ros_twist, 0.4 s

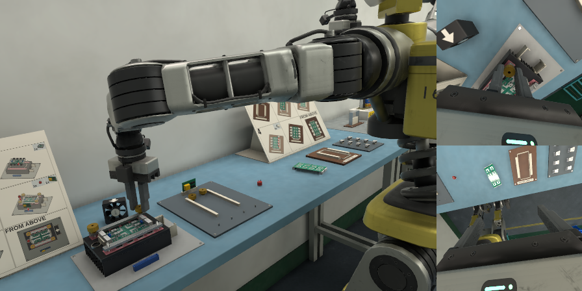R 298 -286 362, 0 0 -100, 0 -100 0, 110. L 448 398 79, 0 1 -100, -90 -43 0, 23. Base. Camera -232 709 428, 73 -62 -28, -66 -75 -7

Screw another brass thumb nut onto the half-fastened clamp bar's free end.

right_twist: {linear: {x: 0.000, y: 0.000, z: 0.000}, angular: {x: 0.00, y: 0.00, z: 0.00}}
right_gripper: {position: 0.110}
left_twist: {linear: {x: 0.000, y: 0.000, z: -0.001}, angular: {x: -0.01, y: 0.01, z: -2.24}}
left_gripper: {position: 0.011}
cmd_vel: {linear: {x: 0.000, y: 0.000}, angular: {z: 0.000}}
